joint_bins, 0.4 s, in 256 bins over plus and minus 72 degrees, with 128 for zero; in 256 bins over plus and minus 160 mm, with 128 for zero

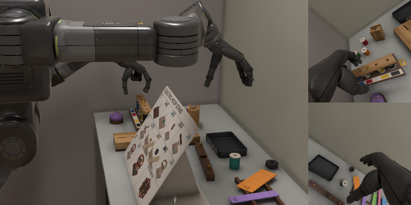R joints 91 15 -89 84 54 -79 72, 570 3 267, 0 0 -100, 100 0 0, 96, tips 15 -12 123, 21 106 124, 4 106 125, -13 107 122, -28 104 102. L joints -7 31 20 126 30 -86 12, 364 395 131, -1 0 -100, -99 -17 1, 62, tips 15 -8 124, 24 -85 126, 6 -85 126, -10 -40 66, -22 -39 59. Torso joints 315. Base. Camera 119 -1138 638, 19 92 -34, 98 -20 0

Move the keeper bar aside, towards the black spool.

128 128 128 128 128 128 128 255 128 128 128 128 128 128 128 128 128 128 128 128 128 128 128 131 131 122 116 137 139 113 166 128 128 128 128 128 128 128 128 128 128 128 128 128 128 128 128 128 128 128
